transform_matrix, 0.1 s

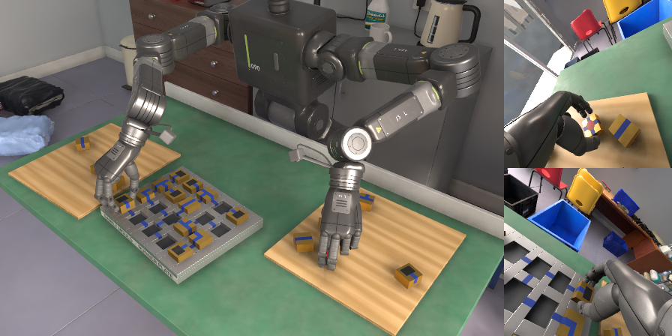R 681 89 49, 0 0 -100, 100 -3 0, 31, tips 15 23 124, 24 69 126, 6 69 126, -10 43 56, -22 42 51. L 480 520 37, 0 0 -100, -85 -52 0, 44, tips 15 -17 125, 24 -77 126, 6 -76 125, -10 -40 66, -21 -39 59. Base. Camera 1071 874 704, -59 -57 -57, -69 72 0
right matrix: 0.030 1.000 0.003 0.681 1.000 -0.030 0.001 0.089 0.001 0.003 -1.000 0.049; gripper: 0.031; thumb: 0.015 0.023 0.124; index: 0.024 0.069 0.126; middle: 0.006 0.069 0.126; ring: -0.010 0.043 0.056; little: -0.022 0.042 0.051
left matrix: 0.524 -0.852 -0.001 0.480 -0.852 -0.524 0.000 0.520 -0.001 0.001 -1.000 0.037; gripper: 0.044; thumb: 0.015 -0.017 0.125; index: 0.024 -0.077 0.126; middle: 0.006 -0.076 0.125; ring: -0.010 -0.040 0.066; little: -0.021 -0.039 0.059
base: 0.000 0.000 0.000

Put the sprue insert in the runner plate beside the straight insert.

right matrix: 0.030 1.000 0.004 0.680 1.000 -0.030 0.000 0.089 0.001 0.004 -1.000 0.043; gripper: 0.016; thumb: 0.017 0.042 0.119; index: 0.023 0.058 0.123; middle: 0.006 0.060 0.122; little: -0.021 0.041 0.052
left matrix: 0.524 -0.852 0.000 0.480 -0.852 -0.524 0.000 0.520 0.000 0.000 -1.000 0.032; index: 0.024 -0.076 0.126; middle: 0.006 -0.077 0.125
